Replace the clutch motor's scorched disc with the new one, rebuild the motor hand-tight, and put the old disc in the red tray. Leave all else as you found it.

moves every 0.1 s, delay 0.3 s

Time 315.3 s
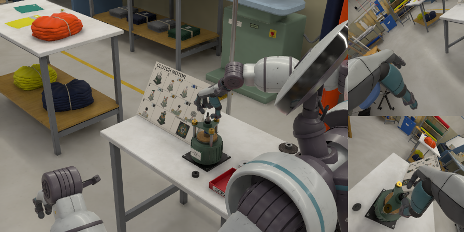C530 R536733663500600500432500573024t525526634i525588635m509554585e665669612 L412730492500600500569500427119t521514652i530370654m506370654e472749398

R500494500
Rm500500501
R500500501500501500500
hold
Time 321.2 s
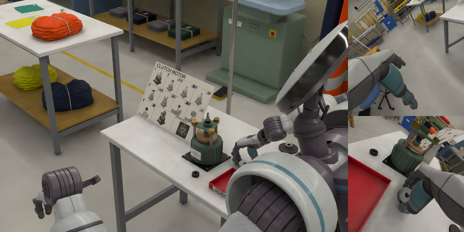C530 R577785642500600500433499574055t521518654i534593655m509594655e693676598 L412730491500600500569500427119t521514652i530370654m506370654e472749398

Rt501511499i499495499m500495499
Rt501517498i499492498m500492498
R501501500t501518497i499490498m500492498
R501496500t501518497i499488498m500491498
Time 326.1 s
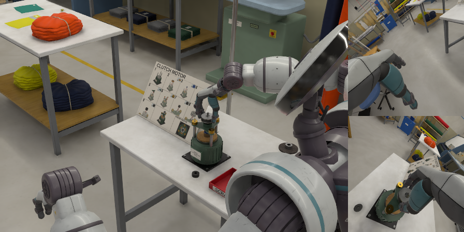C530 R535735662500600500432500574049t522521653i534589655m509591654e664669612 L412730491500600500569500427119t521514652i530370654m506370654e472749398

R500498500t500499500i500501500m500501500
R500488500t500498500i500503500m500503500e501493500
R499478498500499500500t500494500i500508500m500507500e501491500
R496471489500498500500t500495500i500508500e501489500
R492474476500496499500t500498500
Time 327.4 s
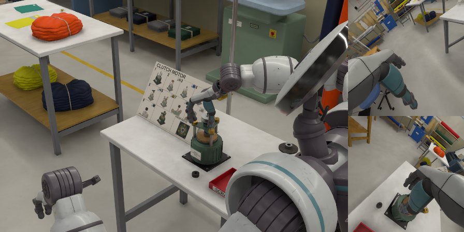C530 R527731637500600501420500560063t522516653i533599655m509600654e662667613 L412730491500600500569500427119t521514652i530370654m506370654e472749398

R501562500500491501500t499500500e492517500
R501559500500491501500
R501550500500493501500
R501537500500495500500
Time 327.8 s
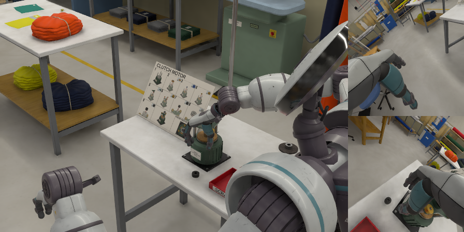C530 R525756634501600500413501548063t522516653i533599655m509600654e660675613 L412730492500600500569500427119t521514652i530370654m506370654e472749398

R500518501
R500506501
R500500500
hold
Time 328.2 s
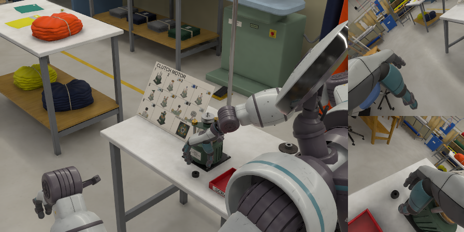C530 R525777634501600500408500539063t521516653i533599655m509600654e656682613 L412730492500600500569500427119t521514652i530370654m506370654e472749398

R499500499t500502500i500498500m500498500
R495503493t500505500i500495500m500495500
R492507486t500505500
R491510484t500505500i500495500m500495500
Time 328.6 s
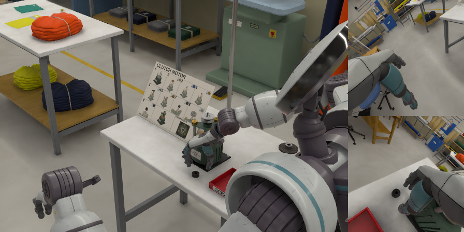C530 R526778634501600500408500538063t521516653i533599655m509600654e656683613 L412730491500600500569500427119t521514652i530370654m506370654e472749398

R493511487t500504500i500496500m500496500
R496513493t500504500
R499513497t500502500i500498500e496503500
R500509499t500508499i500495499m500496499
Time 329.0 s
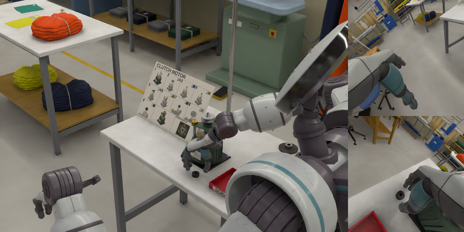C530 R523781630501600500408501539053t521521653i533594655m509594654e654685613 L412730492500600500569500427119t521514652i530370654m506370654e472749398

Rt500500499i500499500m501500500
Rt500499500i500501500
Rt500497500
Rt500500501i501499500m500499500
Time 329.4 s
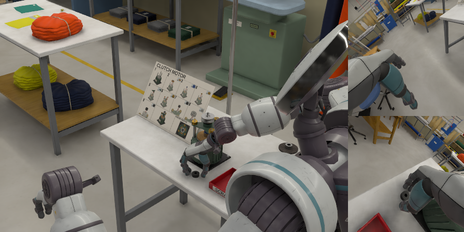C530 R522785628500600500408500539045t522525653i533591655m509591654e652687613 L412730492500600500569500427119t521514652i530370654m506370654e472749398

R500502500t500504500i500496500m499495500
R500501500t500505500
Rt500505500i500495500m500495500
Rt500504500i500495500m500496500
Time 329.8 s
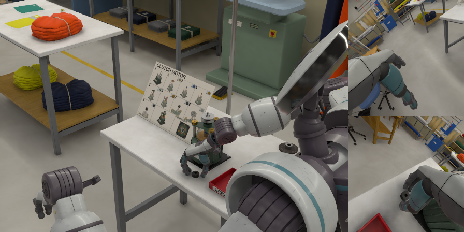C530 R522785628500600500408500539045t521525653i534591654m510591654e652687613 L412730491500600500569500427119t521514652i530370654m506370654e472749398

Rt500504500i500495500m500496500
Rt500504500i500495500m500495500
Rt500504500i500495500m500496500
Rt500504500i500495500m500495500
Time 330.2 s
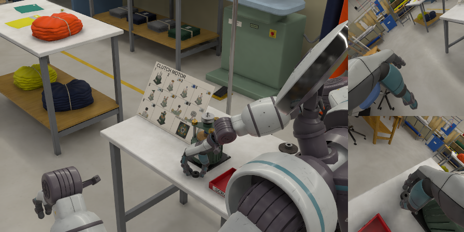C530 R521785628500600500408500539034t522531653i534586655m509584654e652687613 L412730491500600500569500427119t521514652i530370654m506370654e472749398

Rt500504500i500494500m500495500
Rt499499500i500494500m500501500
Ri500494500
Ri500494500
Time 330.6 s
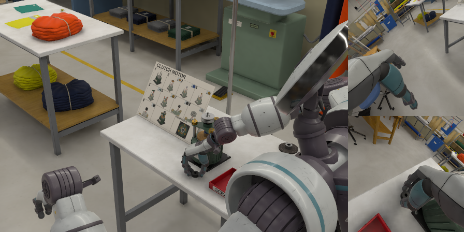C530 R521785628500600500408500539026t522534653i534581655m509580655e652687613 L412730491500600500569500427119t521514652i530370654m506370654e472749398

Rt501507499i500497499m500496499
R501501500t502517496i499494497m500492497
R501496500t503525493i498491496m499489496
R501489500t503524493i498489496m499489496
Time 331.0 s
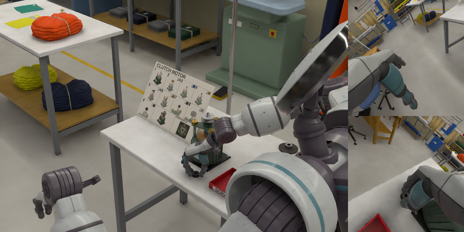C530 R521785628500600500408500539026t521532654i534576655m509581655e652687613 L412730491500600500569500427119t521514652i530370654m506370654e472749398

R500479500t502520494i498490497m499490497
R500474500t502515496i499492498m500492498
R499481500m500492497
R500493500
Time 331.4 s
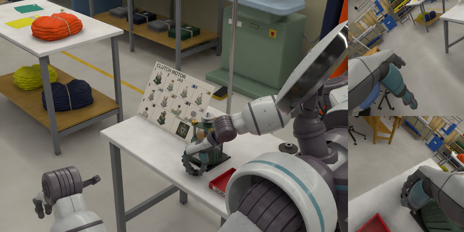C530 R522782628500600500408500538021t522536653i534576654m509579654e653686613 L412730492500600500569500427119t521514652i530370654m506370654e472749398

hold
hold
R500488500
R500474500e505487501
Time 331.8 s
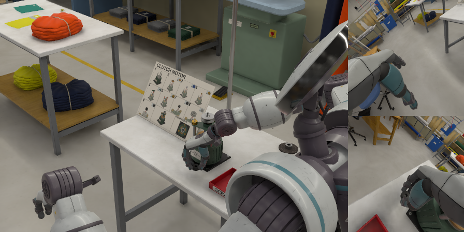C530 R522776628501600500408500538021t522536653i534576655m509579654e654684613 L412730491500600500569500427119t521514652i530370654m506370654e472749398

R500458500t501517495e508481501
R500449499t501516496e508478501
R500442501500501500500t501517495e508476501
R500438503t501519495i498490497m499490496
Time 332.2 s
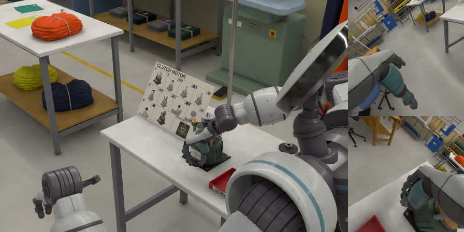C530 R522769628500600500408500539021t522536653i534576655m509579654e655681613 L412730492500600500569500427119t521514652i530370654m506370654e472749398

R503438509499502500500t502522493i498489496m499489495
R507441518t502523493
R512452532e509482498
R517464544500501499500m500489496e511485497
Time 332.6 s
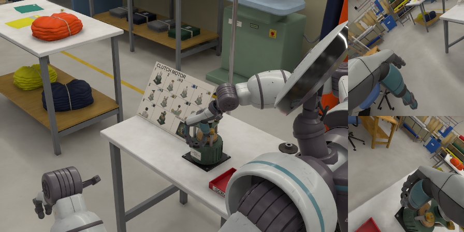C530 R522744629500600501408500539021t522536653i534576655m509579654e659672613 L412730492500600500569500427119t521514652i530370654m506370654e472749398

R521480553500502499500t501516495i498493497m500492497e510492497
R521491555t502518495i498492498m500491497e506498498
R519500547500501500500t502520494i498490497m500490496e504501499
R514500536t502523493i498489497m499489496e503500499
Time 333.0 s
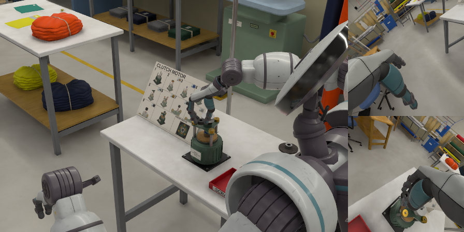C530 R528725643500600500409500541020t522536653i534576654m509579654e664665612 L412730491500600500569500427119t521514652i530370654m506370654e472749398

R508501520
hold
R500501500t502520494i499490497m500490496
Rt501516496i499492498m500492497
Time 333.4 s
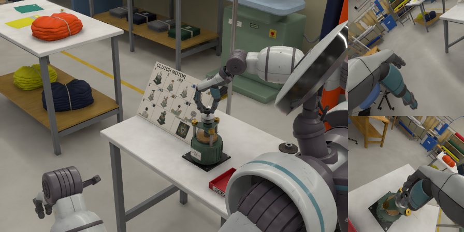C530 R535725661500600500410500543021t522536653i534576655m509579654e666664612 L412730492500600500569500427119t521514652i530370654m506370654e472749398

hold
R500503500
R500506500
R500507500
